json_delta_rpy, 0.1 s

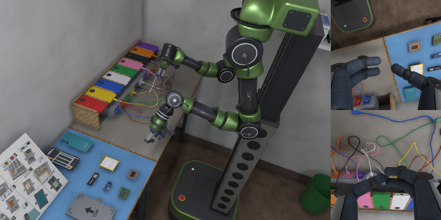R 492 -122 190, 22 -2 -98, -13 99 -5, 0, tips 0 -6 131, 12 6 131, -12 5 131. L 328 332 162, 8 1 -100, 34 94 3, 18, tips 0 18 129, 12 -17 131, -12 -17 131. Base. Camera 76 1048 1063, 22 -70 -68, -92 -37 9

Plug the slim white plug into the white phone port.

{}
